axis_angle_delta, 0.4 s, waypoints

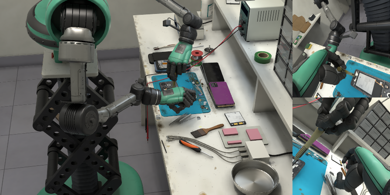R 398 -94 815, 62 1 -79, 79 2 62, 16, tips 17 25 106, 17 68 107, 6 44 74, -10 41 66, -21 39 60. L 359 10 891, -1 1 -100, 60 80 0, 4, tips 15 -38 124, 24 -57 125, 6 -58 125, -10 -43 56, -22 -42 51. Base. Camera 75 -1509 1888, 9 81 -58, 99 -12 -1

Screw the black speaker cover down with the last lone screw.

right position: 0.0 0.0 0.0; thumb: 0.0 -0.1 0.1; index: 0.0 0.0 0.0; middle: 0.0 0.0 -0.1; ring: 0.0 0.0 0.0; little: 0.0 0.0 0.0
left position: -0.3 0.1 0.0; rotation: -0.03 -0.03 1.00 44.7; gripper: 0.0; thumb: 0.2 -0.9 -0.3; index: -0.2 0.6 -0.2; middle: 0.0 0.5 -0.2; ring: 0.0 0.1 0.1; little: 0.1 0.1 0.1
base: 0.0 0.0 0.0
